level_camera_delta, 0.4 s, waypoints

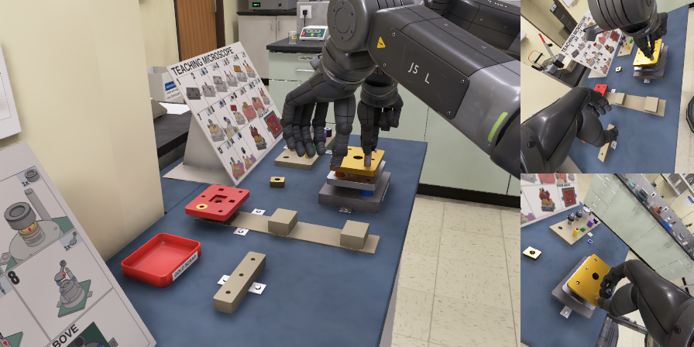R 204 309 849, 0 100 0, 31 0 95, 18, tips 15 30 124, 24 62 125, 6 64 125, -10 43 56, -22 42 51. L 90 237 620, 0 100 0, 39 0 -92, 36, tips 15 -21 124, 21 -72 125, 4 -72 125, -13 -73 121, -27 -75 109. Base. Camera 439, -1 40 92, 100 2 0

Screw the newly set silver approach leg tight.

R501499500500519500485t502515496i499494498m499494498r500500500l501499501 L500499500500500500499t500500500i500500500m500500500r500500500l500500500 B500500500
